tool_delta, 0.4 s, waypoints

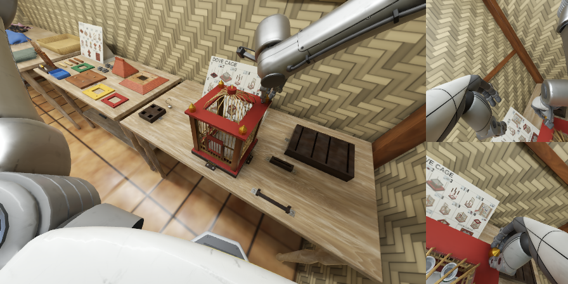R 202 307 475, 0 100 0, 71 0 70, 16, tips 16 35 134, 26 67 135, 6 67 135, -12 46 60. L 38 3 519, 32 94 13, -87 34 -35, 42, tips 14 -22 134, 25 -80 135, 7 -80 135, -11 -80 131. Base. Camera 584, 0 77 64, 100 0 0

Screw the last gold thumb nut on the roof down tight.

R499500500500500496501t500499500i500500499m500500499r500500501 L500500500500500500501t500500500r500499500
